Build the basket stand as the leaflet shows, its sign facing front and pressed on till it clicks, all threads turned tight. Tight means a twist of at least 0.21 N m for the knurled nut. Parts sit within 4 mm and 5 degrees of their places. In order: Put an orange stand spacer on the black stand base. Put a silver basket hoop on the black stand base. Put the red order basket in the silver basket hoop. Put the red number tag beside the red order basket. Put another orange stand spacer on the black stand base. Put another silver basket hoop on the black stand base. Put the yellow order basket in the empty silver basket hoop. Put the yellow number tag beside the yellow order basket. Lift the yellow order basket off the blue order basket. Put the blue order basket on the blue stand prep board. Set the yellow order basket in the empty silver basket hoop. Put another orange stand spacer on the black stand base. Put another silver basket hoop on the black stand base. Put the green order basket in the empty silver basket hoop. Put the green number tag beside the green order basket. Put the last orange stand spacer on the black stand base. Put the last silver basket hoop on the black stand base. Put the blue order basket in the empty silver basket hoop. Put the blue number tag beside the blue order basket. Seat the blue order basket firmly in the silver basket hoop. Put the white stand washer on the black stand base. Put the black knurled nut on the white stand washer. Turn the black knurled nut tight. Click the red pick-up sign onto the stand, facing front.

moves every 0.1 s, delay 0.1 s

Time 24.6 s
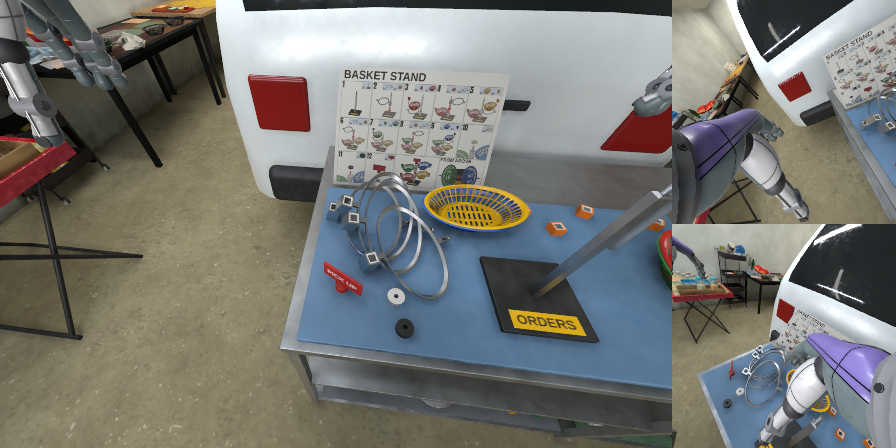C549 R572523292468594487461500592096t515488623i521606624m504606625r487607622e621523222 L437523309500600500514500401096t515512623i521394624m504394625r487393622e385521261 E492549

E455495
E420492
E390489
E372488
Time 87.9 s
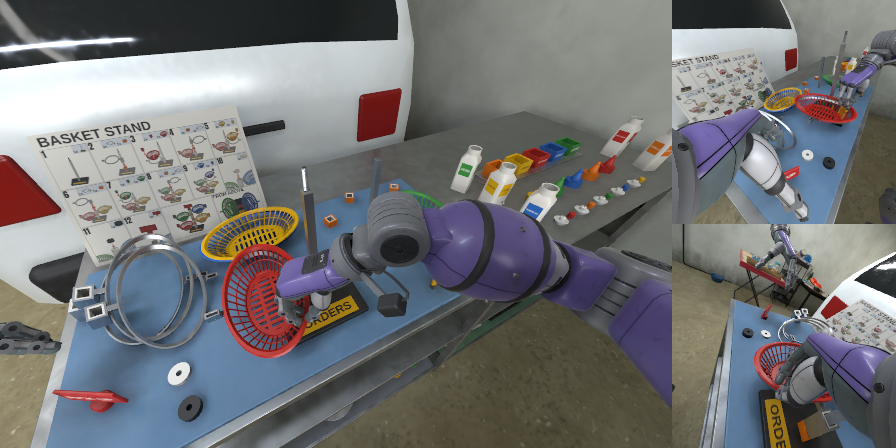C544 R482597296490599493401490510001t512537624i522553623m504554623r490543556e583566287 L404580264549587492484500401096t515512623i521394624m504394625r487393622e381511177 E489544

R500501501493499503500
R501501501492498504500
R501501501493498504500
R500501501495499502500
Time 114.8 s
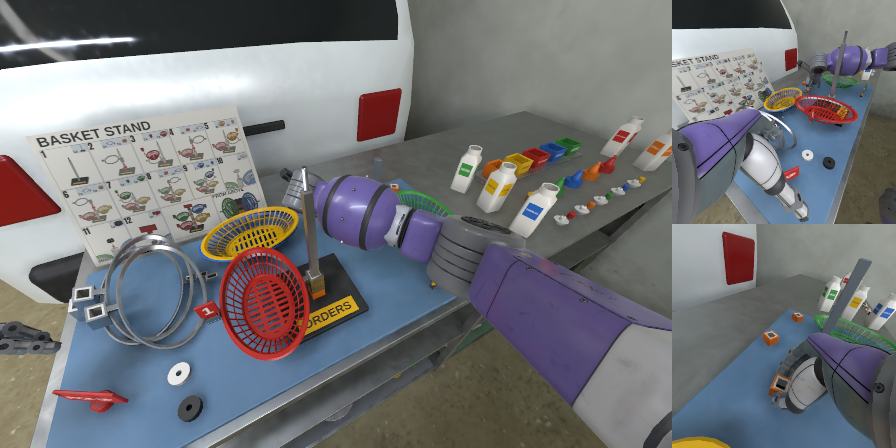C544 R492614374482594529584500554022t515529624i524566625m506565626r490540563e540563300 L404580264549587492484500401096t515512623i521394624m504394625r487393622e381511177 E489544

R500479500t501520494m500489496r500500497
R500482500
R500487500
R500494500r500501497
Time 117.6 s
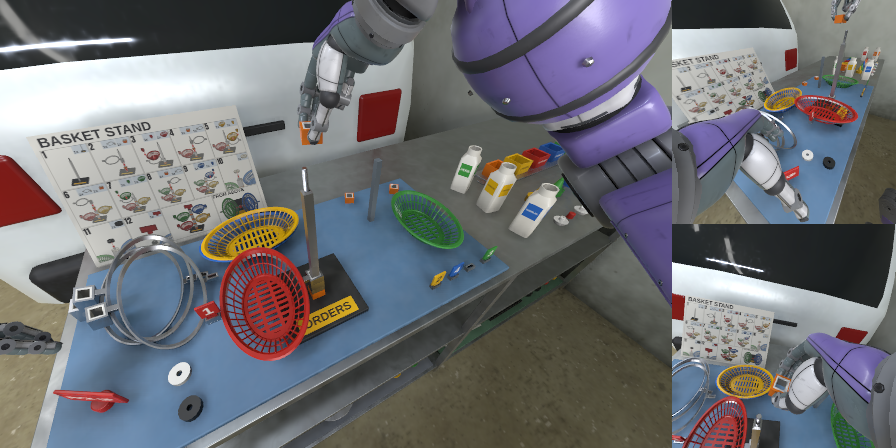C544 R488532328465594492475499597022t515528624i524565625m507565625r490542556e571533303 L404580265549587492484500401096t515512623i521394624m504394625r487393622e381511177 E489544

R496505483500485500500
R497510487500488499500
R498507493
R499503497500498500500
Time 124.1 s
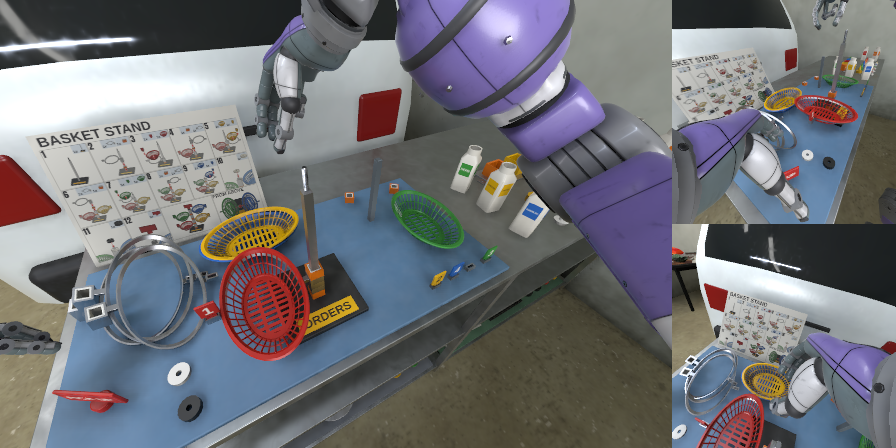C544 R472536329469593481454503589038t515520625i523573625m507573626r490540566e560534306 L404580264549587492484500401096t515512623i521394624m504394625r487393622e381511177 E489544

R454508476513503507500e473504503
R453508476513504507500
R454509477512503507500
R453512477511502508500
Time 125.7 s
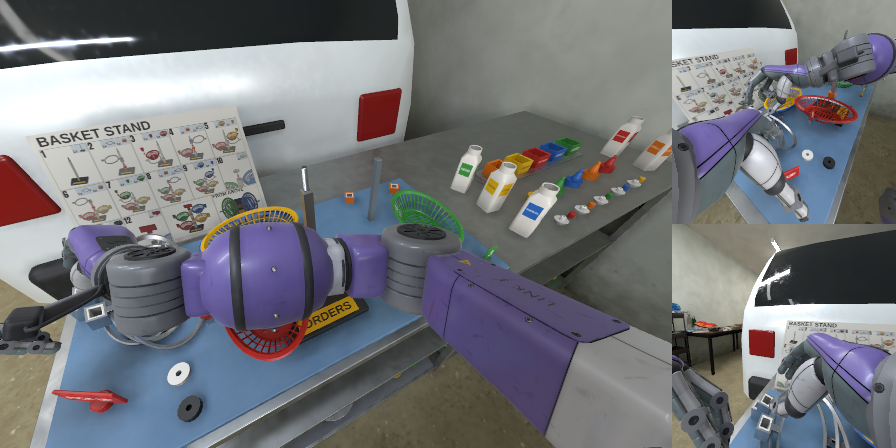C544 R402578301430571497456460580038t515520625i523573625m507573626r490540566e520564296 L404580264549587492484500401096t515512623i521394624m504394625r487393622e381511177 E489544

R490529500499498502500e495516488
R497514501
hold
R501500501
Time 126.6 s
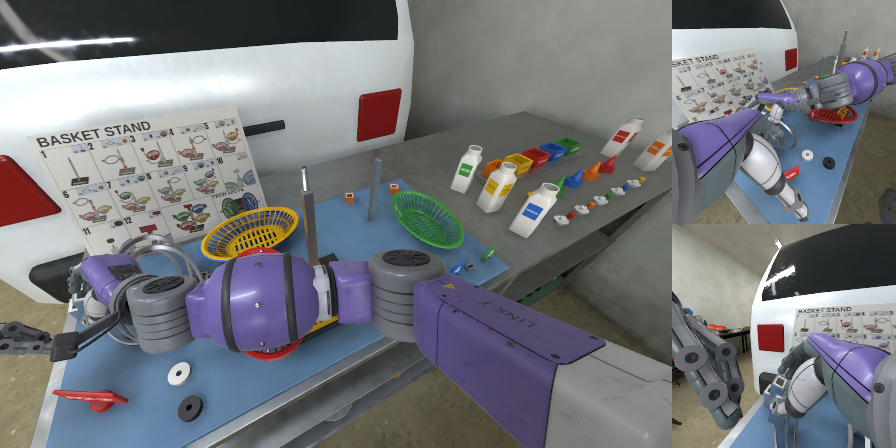C544 R396590300427568493454459579038t515520625i523573625m507573626r490540566e517570291 L404580264549587492484500401096t515512623i521394624m504394625r487393622e381511177 E489544

R497517501499501499500t500501500
R496517501
R496513501
R496510501
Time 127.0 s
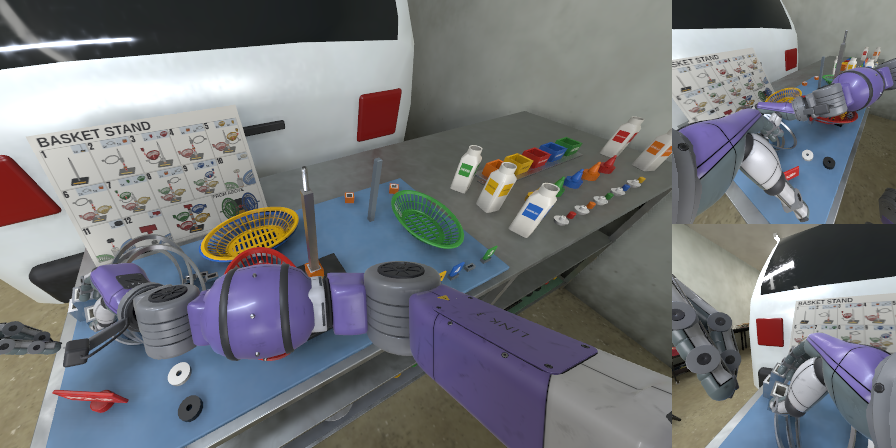C544 R395598300428569492454461580035t515522625i523572625m506572626r490540566e516573289 L404580264549587492484500401096t515512623i521394624m504394625r487393622e381511177 E489544

R497508500e496500498
R498506500
R499505501
Ri501500500
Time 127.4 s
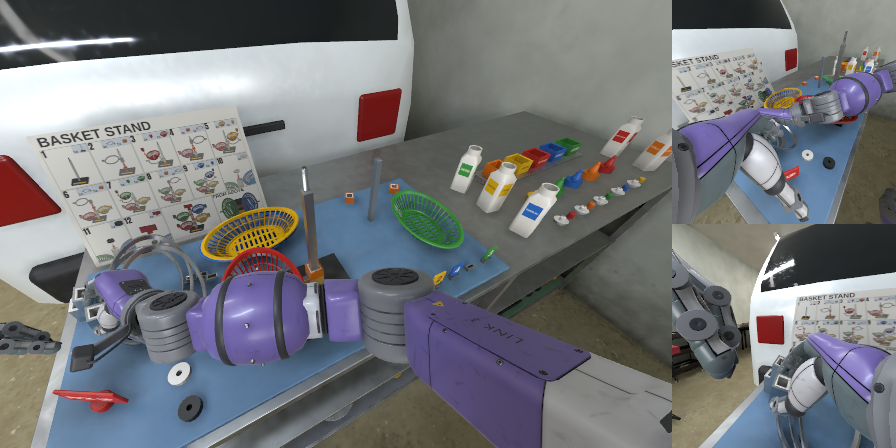C544 R393601300428569492454461580035t515522625i523572625m506572626r490540566e514574287 L404580264549587492484500401096t515512623i521394624m504394625r487393622e381511177 E489544

Rm500500499
hold
hold
Rt500505500i500495500m500496500
hold
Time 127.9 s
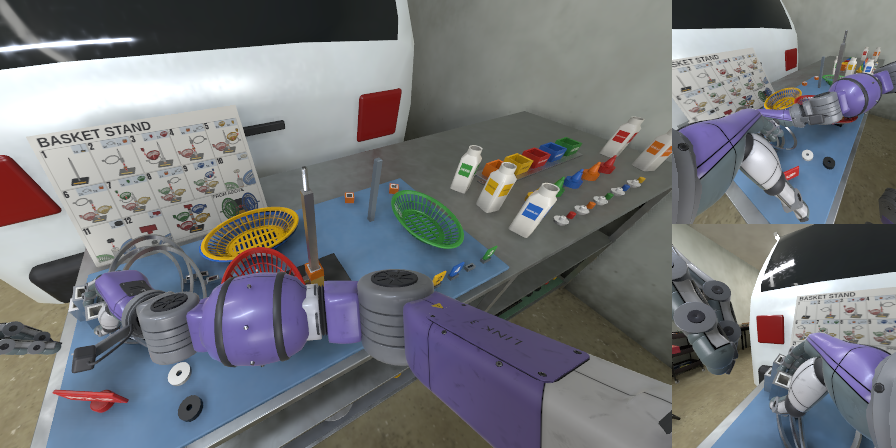C544 R393602300428569492454461580035t515522625i524572625m507572625r490540566e514575287 L404580264549587492484500401096t515512623i521394624m504394625r487393622e381511177 E489544

Rt500505500i499495500
Rt500505500i499495500m499496501
Rt500505500i500495500m499496500
R500501500t499500500i500500499m499495500
Ri500500499m500494499
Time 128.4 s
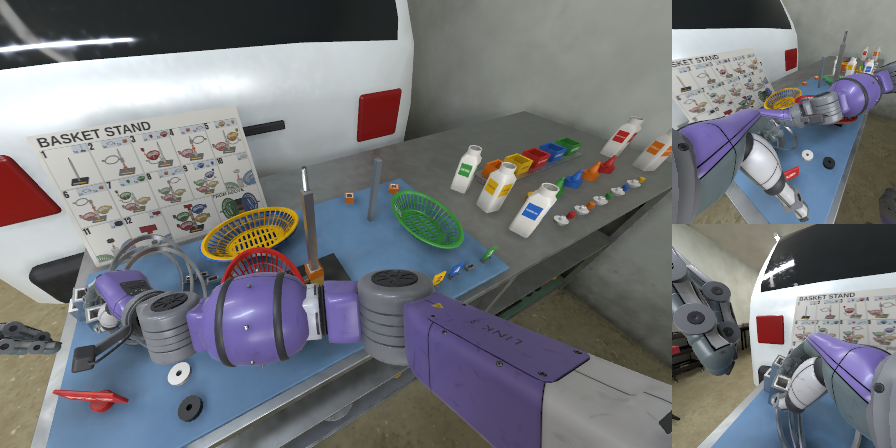C544 R393602300428569493454461580025t515527625i524566626m507568626r490540566e514575287 L404580264549587492484500401096t515512623i521394624m504394625r487393622e381511177 E489544

Rt500500499
Rt500503499m500499499
Rt501512497i499496499m499496498r500500499
Rt502520495i499492499m499492497r500500497
Rt502525492i499489497m499489496
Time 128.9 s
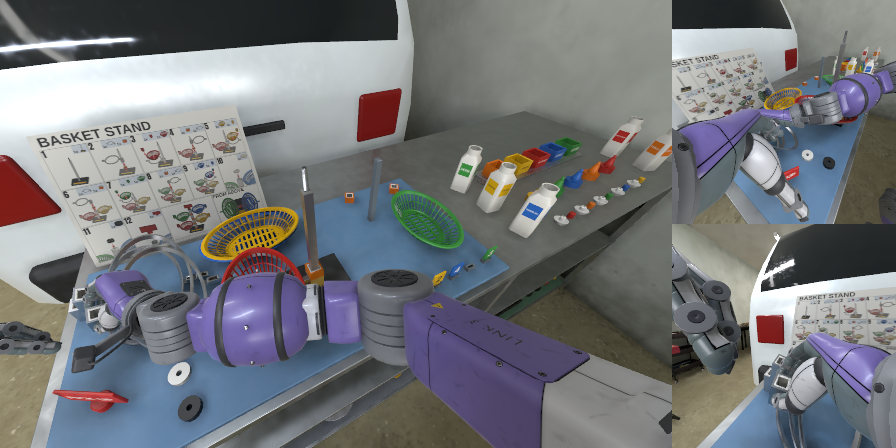C544 R393602300428569493454461580023t515528624i524567625m507566625r490540566e514575287 L404580264549587492484500401096t515512623i521394624m504394625r487393622e381511177 E489544

R500498500t502523493i499489497m499488496r500500497
R500494500r500500497
R500487500t501519494i499491497m499490496
R500480500t501516495i499493498m499492497r500500497
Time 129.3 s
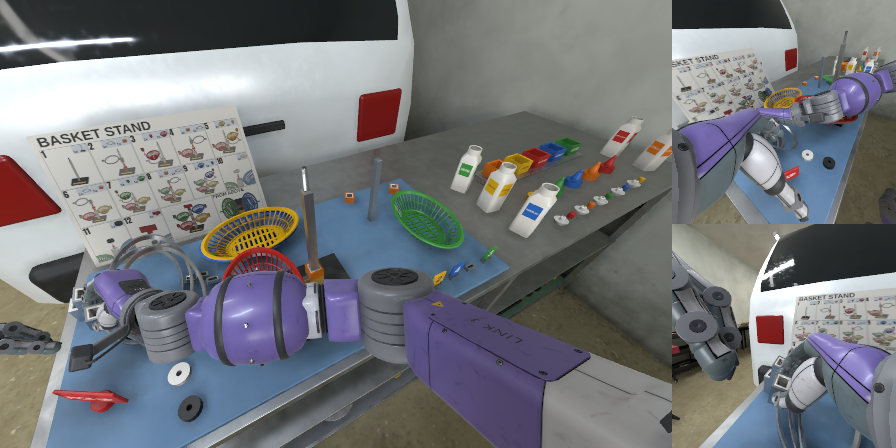C544 R394600300428569493454461580022t515529624i524566625m506565625r490540562e514574287 L404580264549587492484500401096t515512623i521394624m504394625r487393622e381511177 E489544

R499477500r500501497
R499476500t501517495i499492498
R500479500t502520494i499491498m500491496r500501497e499486509
R500484500500500499500t502522493i499490498m500489496r500501498
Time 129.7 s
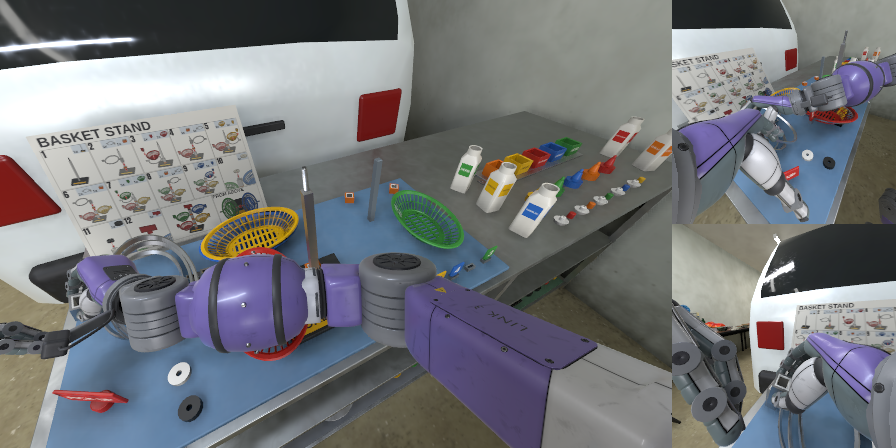C544 R393591300428569492454461580022t515529624i524566625m506565625r490541558e514570290 L404580264549587492484500401096t515512623i521394624m504394625r487393622e381511177 E489544

R500490500t502523492i499489497
Rr500501499
R500499500r500501499
hold
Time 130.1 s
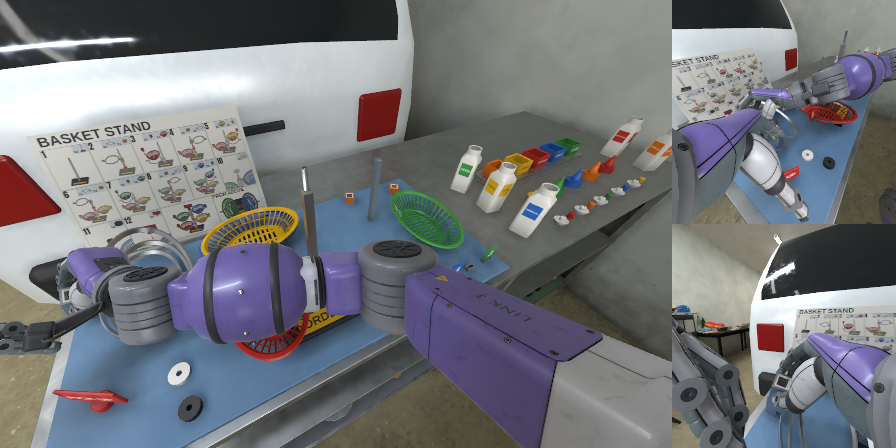C544 R393587300429570492454462580022t515529624i524566625m507565625r490542556e514566292 L404580264549587492484500401096t515512623i521394624m504394625r487393622e381511177 E489544

hold
R501489502500500497500
R503477504500500494500
R505462507499499490500e496457518
R506453509498499487500e496436521
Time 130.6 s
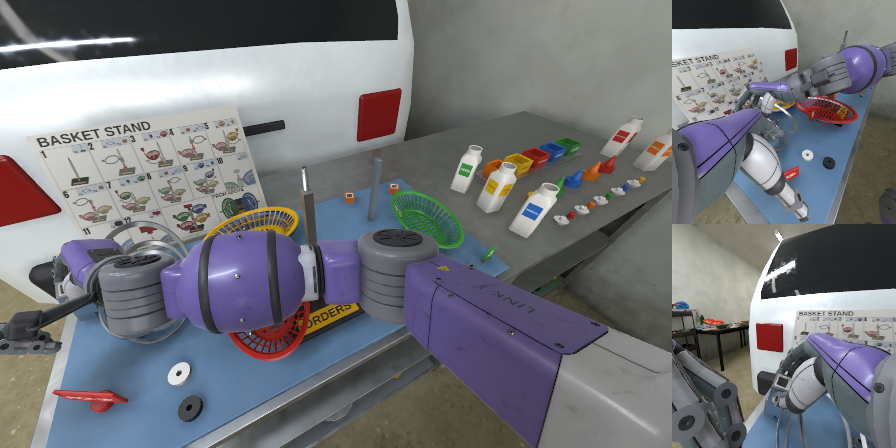C544 R394583301432573493453464580021t515529624i524566625m507565625r490543556e514562295 L404580264549587492484500401096t515512623i521394624m504394625r487393622e381511177 E489544

R507447510498499485500e495424517
R508450509498499485500e493428507
R510450509498499486500e496433501
R513453508498499487500e500442497
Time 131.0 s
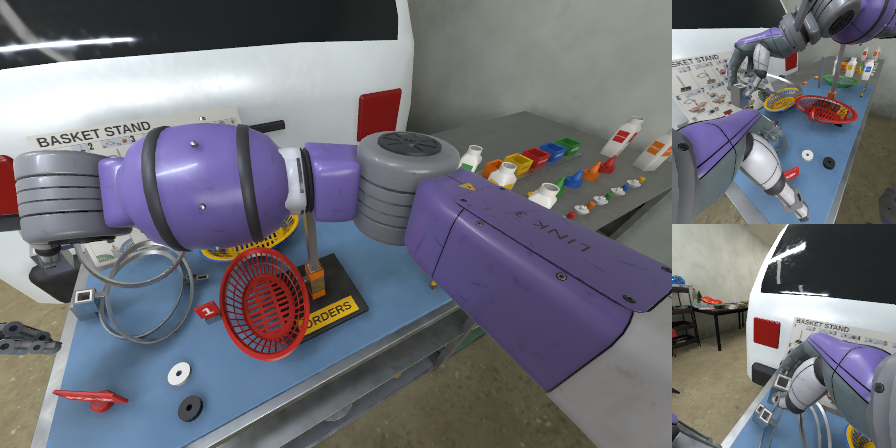C544 R398562306448585489446477581021t515529624i524566625m507565626r490543556e511533301 L404580265549587492484500401096t515512623i521394624m504394625r487393622e381511177 E489544

R518457508499499490500e507452497 Le500500501
R523462508499500492500
R528469508499500494500
R533472508
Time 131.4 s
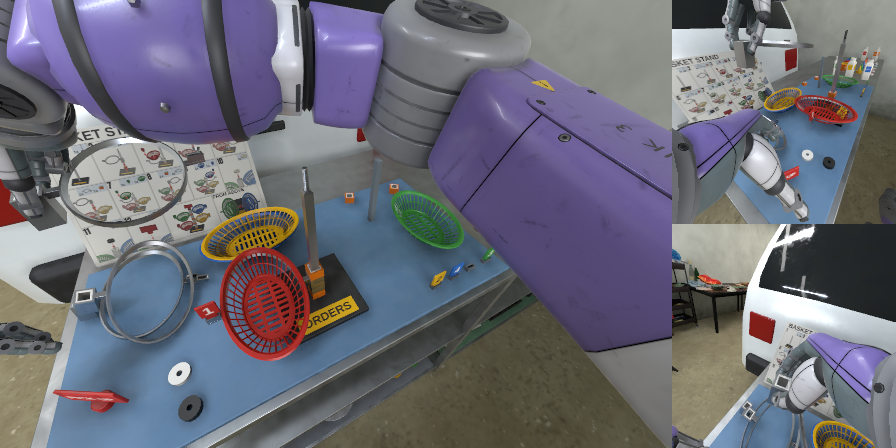C544 R406544309462592487442487581021t515529624i524566625m507565626r490543556e514512301 L404580264549587492484500401096t515512623i521394624m504394625r487393622e381511177 E489544

R539477507
R543482507500501501500
R547485507500501502500
R550487506500501503500
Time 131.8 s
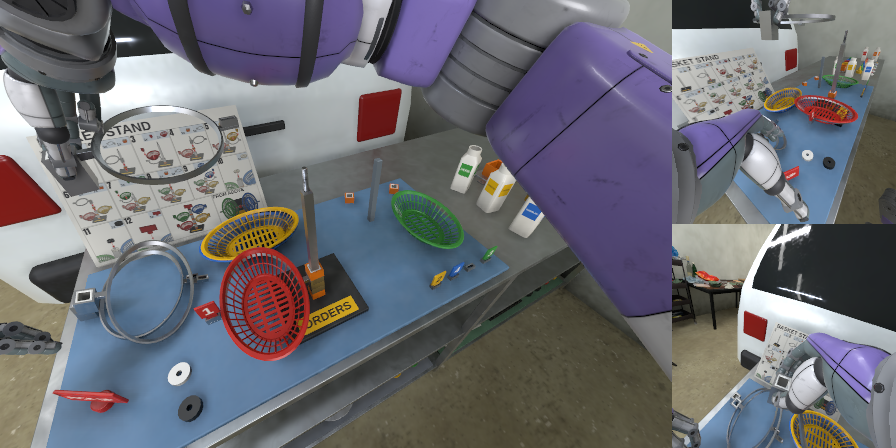C544 R423533312463592487442488581021t515529624i524566625m507565626r490543556e529508304 L404580264549587492484500401096t515512623i521394624m504394625r487393622e381511177 E489544

R550489506500501504500
R550488506500501504500e552503499
R550489506500501503500e551503495
R550489506500501503500e550505492
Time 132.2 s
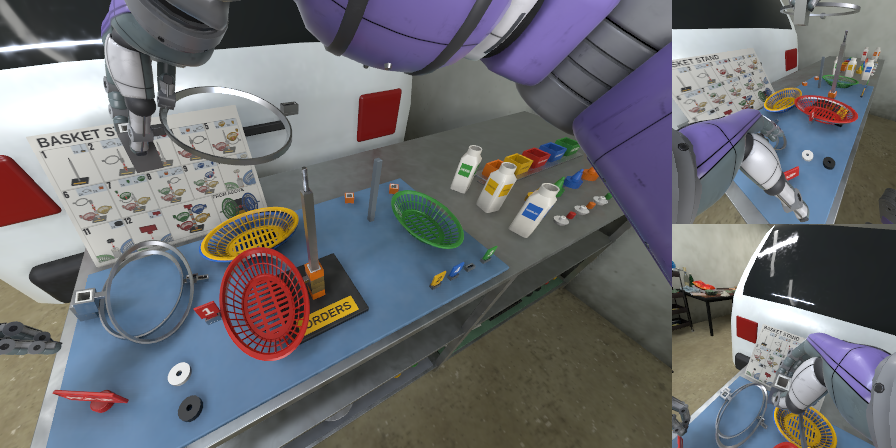C544 R444527314458590489445484582021t515529624i524566625m507565626r490543556e552509305 L404580264549587492484500401096t515512623i521394624m504394625r487393622e381511177 E489544

R550492506500502501500e547505489
R550496507499504499500e544503486
R550500507499506496500
R548503506498506494500
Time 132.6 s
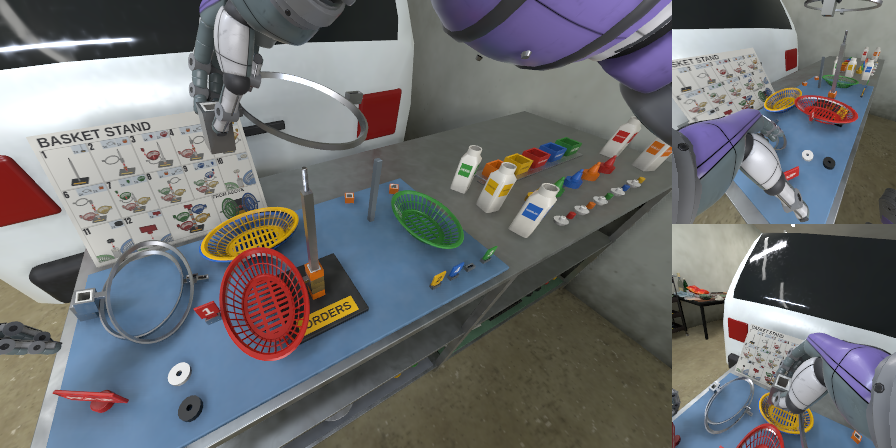C544 R466524317455589491448483584021t515529624i524566625m507565626r490543556e573511300 L404580264549587492484500401096t515512623i521394624m504394625r487393622e381511177 E489544

R541510505498506493500
R530514504498505494500
R517510503499503496500
R506504501
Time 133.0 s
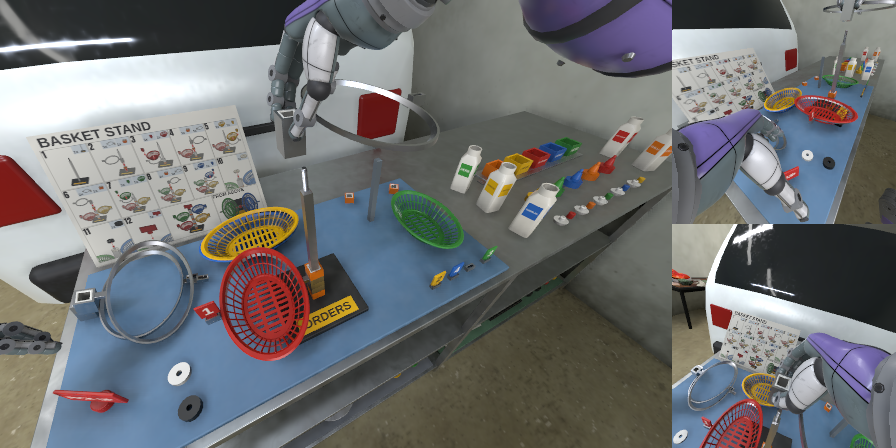C544 R483527319461592492454488588021t515529624i524566625m507565626r490543556e585513294 L404580264549587492484500401096t515512623i521394624m504394625r487393622e381511177 E489544

R500501500
hold
hold
Rt503522493m499488495
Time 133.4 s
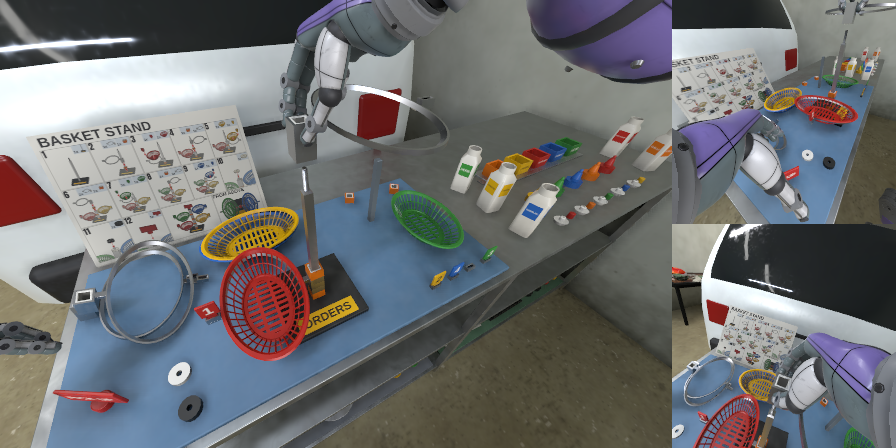C544 R486528319463593492455490589021t515529624i524566625m507565626r490543556e586513294 L404580264549587492484500401096t515512623i521394624m504394625r487393622e381511177 E489544

R500501500500500499500
R499504499499501498500
R499510499499501498500
R500518499500501498500
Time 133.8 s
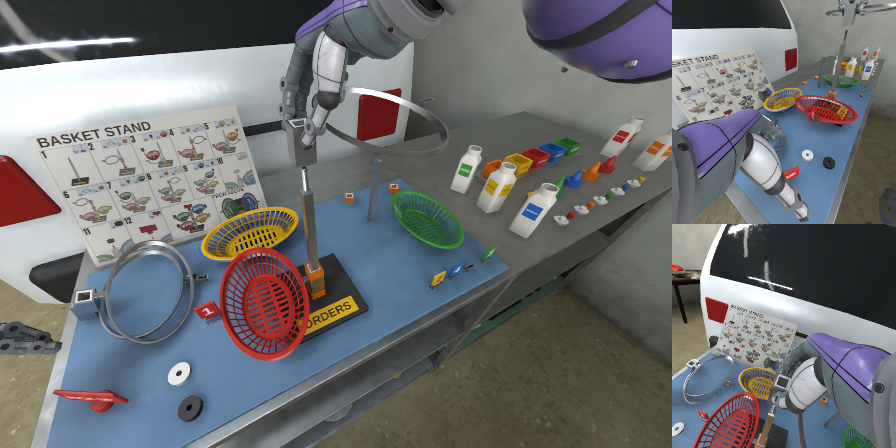C544 R486530319465593492456491589021t515529624i524566625m506565625r490543556e585513294 L404580264549587492484500401096t515512623i521394624m504394625r487393622e381511177 E489544

R500522500500501498500
R500521500e504505499
R500519500e505507499
R500515500e503508500
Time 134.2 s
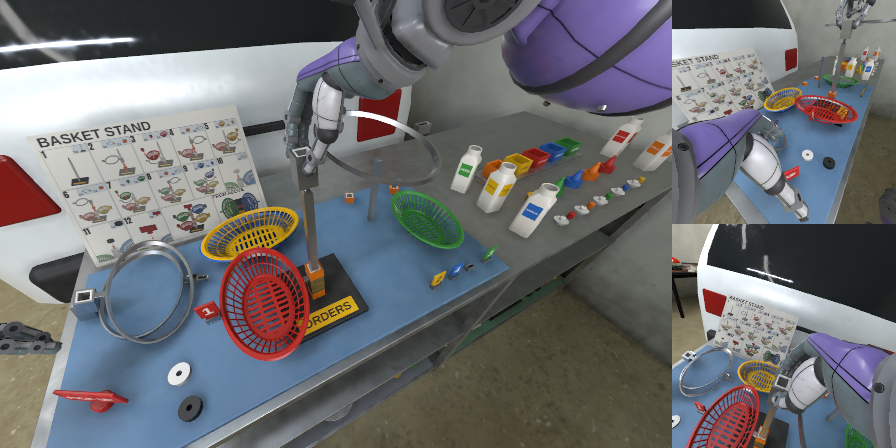C544 R486539319466594492456492590021t515529624i524566625m506565625r490543556e586516294 L404580264549587492484500401096t515512623i521394624m504394625r487393622e381511177 E489544

R500518500e504509500
R500524500e504510500
R500531500
R500538500
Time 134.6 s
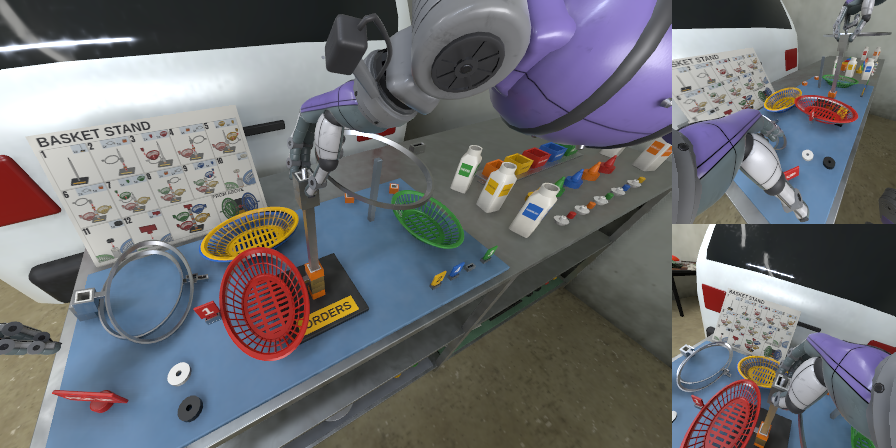C544 R486548319467594492456492590021t515529624i524566625m506565625r490543556e587519294 L404580264549587492484500401096t515512623i521394624m504394625r487393622e381511177 E489544

R500542500
R500544500
R500543500e504520498
R500542500i498489496e502519498
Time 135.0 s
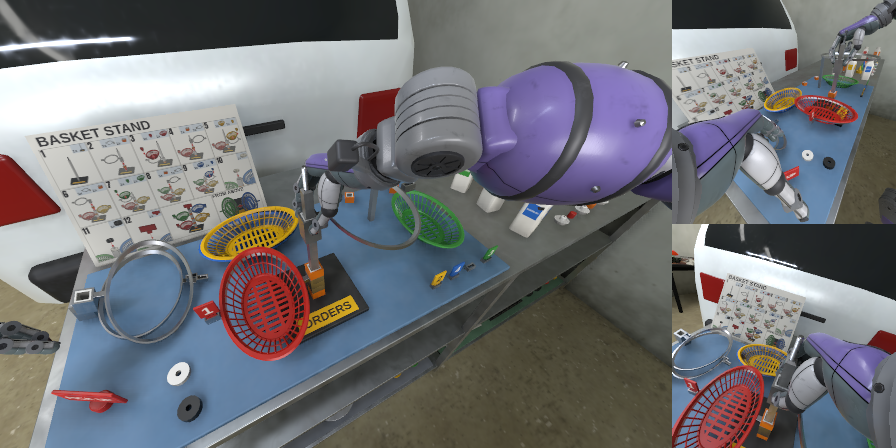C544 R486564319466594492456492590021t515529624i524566625m506565625r490543556e588529294 L404579264549587492484500401096t515512623i521394624m504394625r487393622e381511177 E489544

R501538500e501519498
R501532500e501517498
R500523500
R500513500
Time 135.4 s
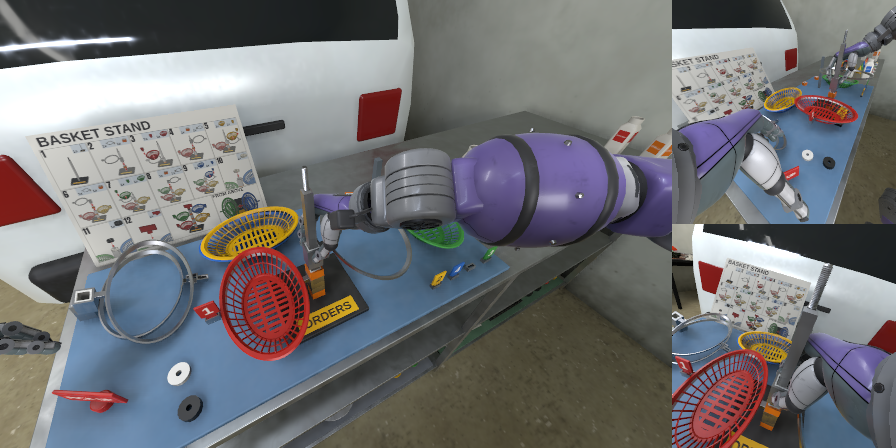C544 R486582319466594492456492590021t515529624i524566625m506565625r490543556e589537293 L404580264549587492484500401096t515512623i521394624m504394625r487393622e381511177 E489544

R500506500
R500502500
hold
hold
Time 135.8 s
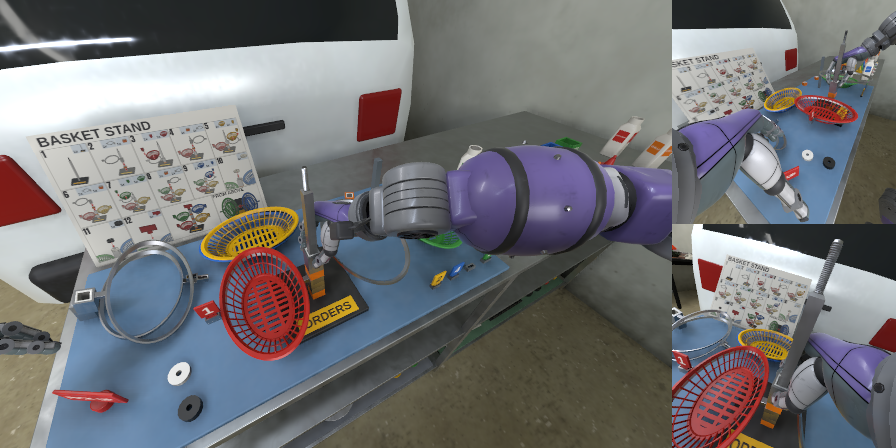C544 R486584319466594492456492590021t516529624i524566625m506565625r490543556e589539293 L404580264549587492484500401096t515512623i521394624m504394625r487393622e381511177 E489544

hold
Rt501511497i499494499m500494498
Rt499500500i500499500m500499500
Rt500499500i500501500m500501500
Rt500499500i500502500m500502500
Rt500499500i500502500m500502500
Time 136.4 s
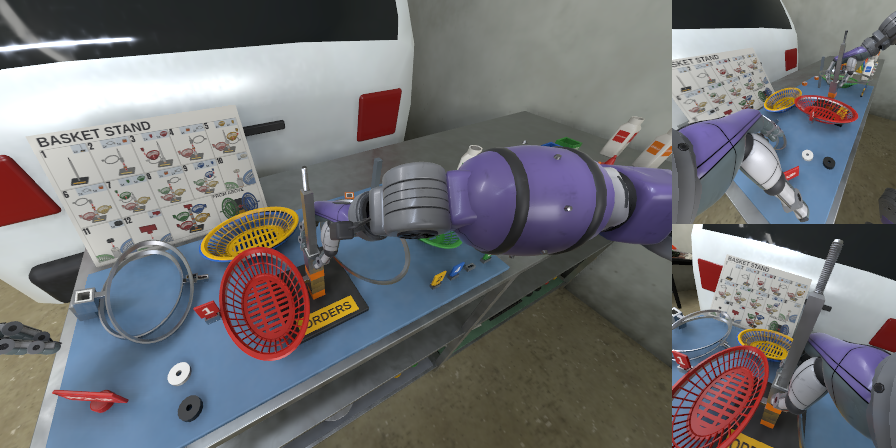C544 R486584319466594492456492590025t516527625i524567625m506566626r490543556e589539293 L404580264549587492484500401096t515512623i521394624m504394625r487393622e381511177 E489544

Rt500498500i500503500m500503500
Rt500491500i500508500m500507500r500499504
Rt500493500i500506501r500498506
Rr500497507
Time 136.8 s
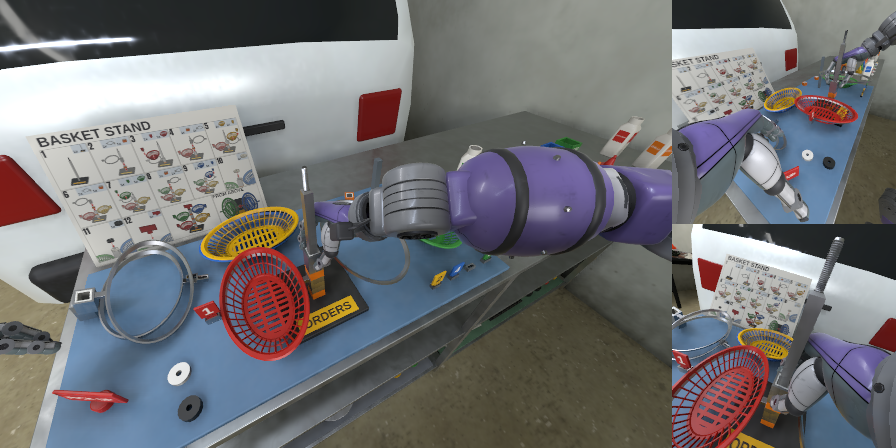C544 R486585319466594492456492590035t516522625i524573625m506571626r490542558e589539293 L404580264549587492484500401096t515512623i521394624m504394625r487393622e381511177 E489544

Rr500499506
Ri500499500r500500504
Rr500500503
hold
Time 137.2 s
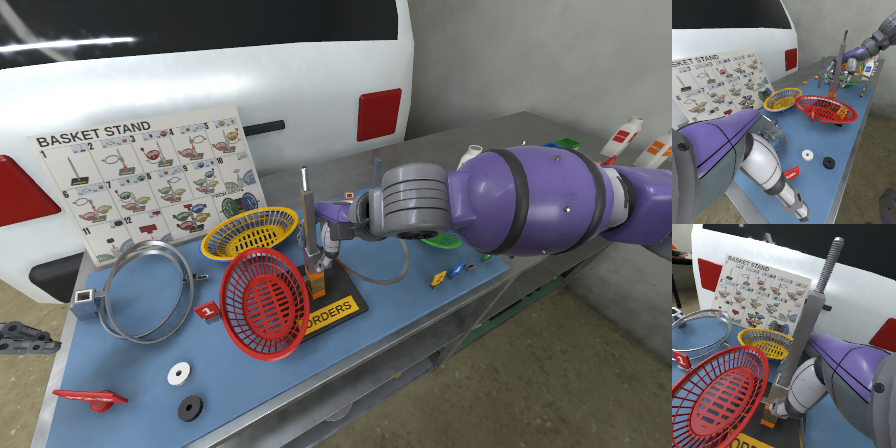C544 R486584319466594492456492590040t515519625i524575626m507574626r490540564e589539293 L404580264549587492484500401096t515512623i521394624m504394625r487393622e381511177 E489544

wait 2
Li501500500r500508501
Li502500500m501500500r500538496
Lm502500500r502563471
Li502500500r502555450
Lr503530453
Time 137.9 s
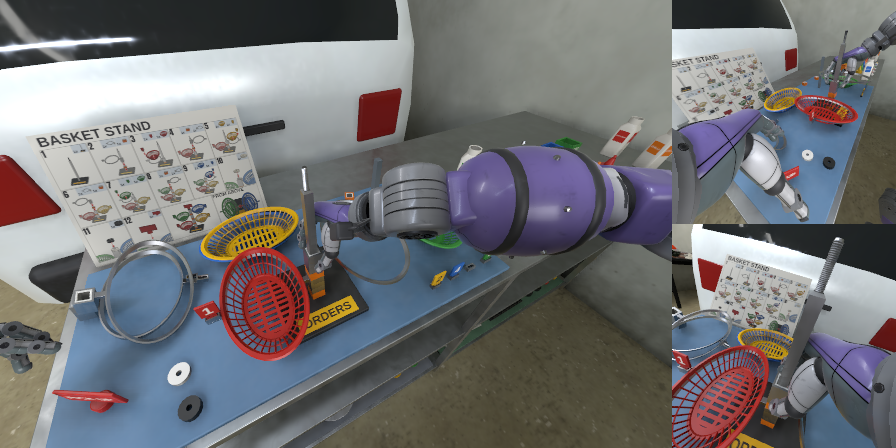C544 R486584319466594492456492590040t515519625i524574626m507574626r490540566e589539293 L404580264549587492484500401096t515512623i523395624m505394625r487431617e381511177 E489544

Lr501506471
hold
Lr500499495
R502496501 L503501506t500495501i500509501m500506500
